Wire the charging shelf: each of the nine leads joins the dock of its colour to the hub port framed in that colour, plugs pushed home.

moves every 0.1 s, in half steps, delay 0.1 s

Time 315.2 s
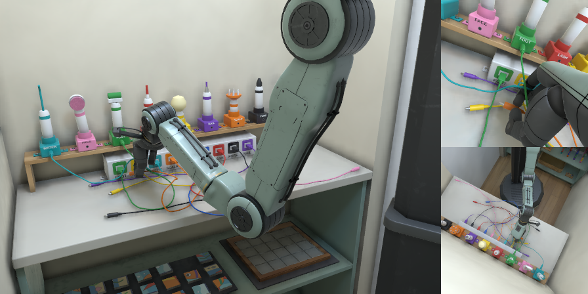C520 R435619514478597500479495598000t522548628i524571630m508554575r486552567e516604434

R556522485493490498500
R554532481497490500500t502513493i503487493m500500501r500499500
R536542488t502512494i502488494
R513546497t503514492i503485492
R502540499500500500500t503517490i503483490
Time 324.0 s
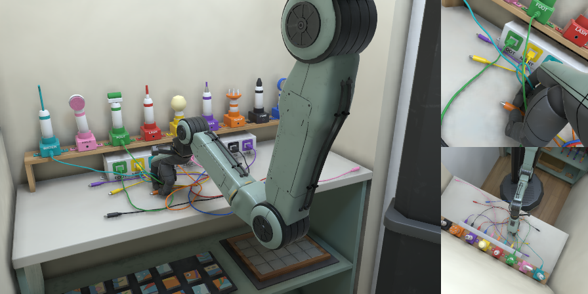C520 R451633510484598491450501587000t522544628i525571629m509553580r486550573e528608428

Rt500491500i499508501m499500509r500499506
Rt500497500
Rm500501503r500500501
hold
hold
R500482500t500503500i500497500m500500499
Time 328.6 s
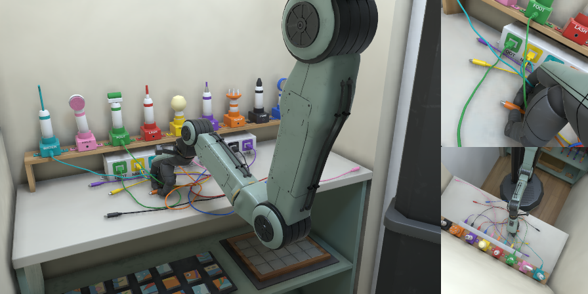C520 R450633511479597488449499586000t523546628i524574630m508552590r487548579e529608428

Rt500499500
Rt500506497i501492497m500500498r500500499
Rt502515491i503483491m500500496r500500496
Rt503522487i504478487
R500500500i504479488m500500496r500500496
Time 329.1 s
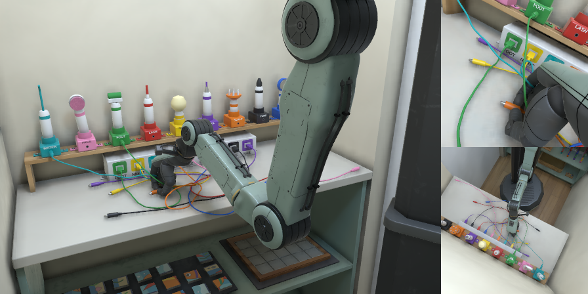C520 R450634511479597488449499586000t523547627i524572629m508552588r487548579e529608428

R500492500m500500496r500500497
R500482500t503520488i503480489m500500496r500500497
R500476500t502517490i502483491m500500496r500501497
R502468499t502513493i502487494m500500496r500501497
R500458497t501510495i501490495m500500496r500501497
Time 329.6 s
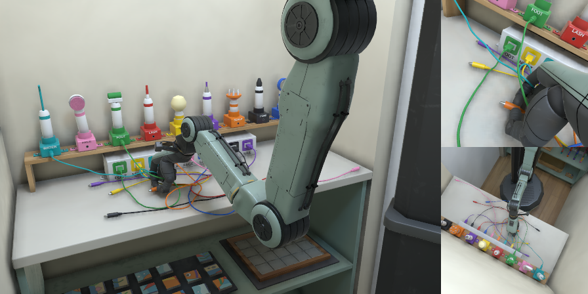C520 R450631511479597488449500586000t523548627i525571629m508552582r487548573e528608429

R502454496m500500497r500501497
R502454496m500501497r500501497
R502464496
Rm500502499r500502499
hold
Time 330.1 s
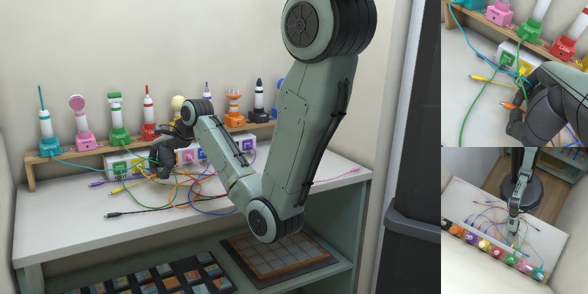C520 R451619510479597488450499586000t522548627i525571630m508553576r486550568e526607432

R500500500
hold
hold
R510494510500508500500
R523486523499516498500
R534478534496522498500
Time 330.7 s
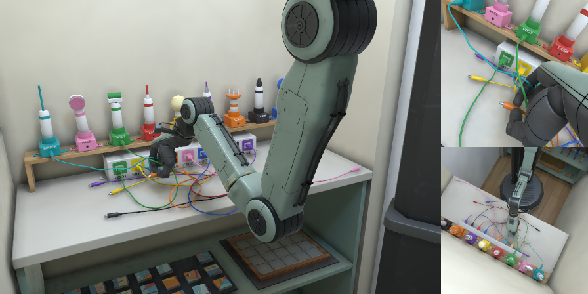C520 R451618511478597489452500588000t521548628i525571630m508554576r486552567e526607432

R542474546496528498500
R553468553496536498500
R561466557496542495500t503513493i502487493
R569466560496546498500t503515492i502485492
R579466563496550501500t503518490i502482490
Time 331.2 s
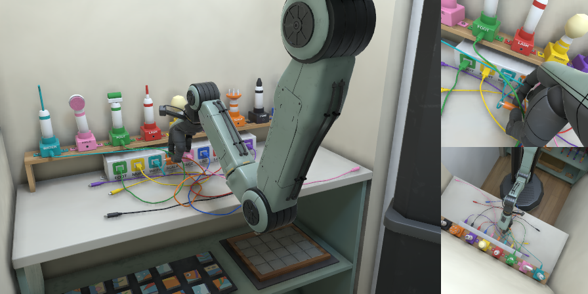C520 R462611523478597491478504598000t522548628i526571630m508554576r486552567e523604440

R576468560494550502500t504520488i503480488
R567472557496550501500t504522486i503478486
R563474555496548501500t505524484i505476484
R565476556496548501500t504521487i504479487m500500499r500500499
R572478558496550501500t503517490i503483490m500501498r500501498
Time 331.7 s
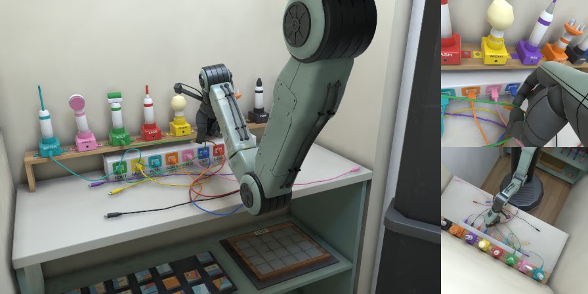C520 R482602540473596498525509597000t522548628i525571631m508554576r486552567e522600451

R576478560496550501500t502514492i502486492m500500498
R586480560496550501500t499519489i502486491m500500499
R593482562495550504500t497524485i503484490m500499501r500499501
R601490566494552502500t497534477i503487492
R611498569491554502500t496546469i502491496
